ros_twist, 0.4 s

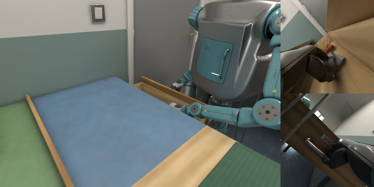R 219 -205 684, 54 21 -82, 77 29 57, 0, tips 15 42 123, 21 52 124, 4 50 124. L 310 -50 659, 12 -37 -92, -36 85 -39, 52, tips 15 -13 124, 21 -80 125, 4 -79 125. Base. Camera 742 604 1216, -31 -83 -47, -94 34 2

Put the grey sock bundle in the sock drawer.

right_twist: {linear: {x: 0.000, y: 0.000, z: 0.000}, angular: {x: 0.00, y: 0.00, z: 0.00}}
right_gripper: {position: 0.000}
right_thumb: {thumb_x: 0.000, thumb_y: 0.000, thumb_z: 0.000}
right_index: {index_x: 0.000, index_y: 0.000, index_z: 0.000}
right_middle: {middle_x: 0.000, middle_y: 0.000, middle_z: 0.000}
left_twist: {linear: {x: -0.002, y: 0.005, z: 0.019}, angular: {x: 0.06, y: 0.02, z: 0.00}}
left_gripper: {position: 0.051}
left_thumb: {thumb_x: 0.000, thumb_y: -0.006, thumb_z: 0.001}
left_index: {index_x: 0.000, index_y: 0.012, index_z: 0.004}
left_middle: {middle_x: 0.000, middle_y: 0.012, middle_z: 0.002}
cmd_vel: {linear: {x: 0.000, y: 0.000}, angular: {z: 0.000}}
